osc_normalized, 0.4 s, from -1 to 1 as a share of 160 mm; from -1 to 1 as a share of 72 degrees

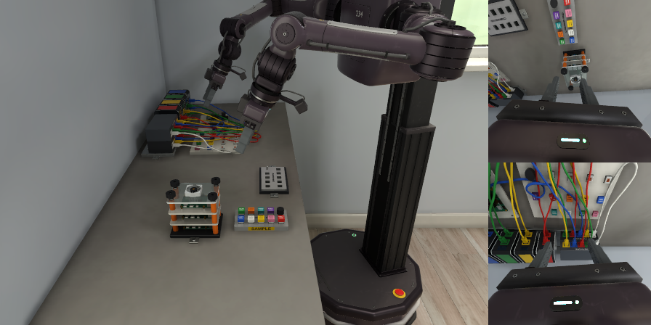R 568 -290 172, 47 -5 -88, 11 99 0, 70. L 555 293 249, 34 -17 -93, 47 88 1, 40. Base. Camera 732 1107 640, -19 -86 -47, -97 23 -3

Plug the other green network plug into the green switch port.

[-0.369, -0.198, 0.046, -0.001, -0.029, 0.071, -0.28, -0.002, -0.003, 0.002, 0.000, 0.000, 0.000, 0.27, 0.000, 0.000, 0.000]
